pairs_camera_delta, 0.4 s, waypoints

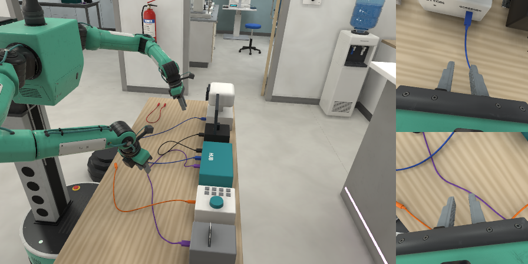R -202 136 1043, 20 61 77, 83 31 -46, 24. L -73 -135 1463, 31 83 47, -8 51 -85, 28. Base. Camera 1573, 4 -85 -52

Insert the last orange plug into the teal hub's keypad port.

R: position x=-72 y=-27 z=+44 rotation rx=+1.2 ry=-23.1 rz=-13.8 | L: position x=+0 y=+0 z=+0
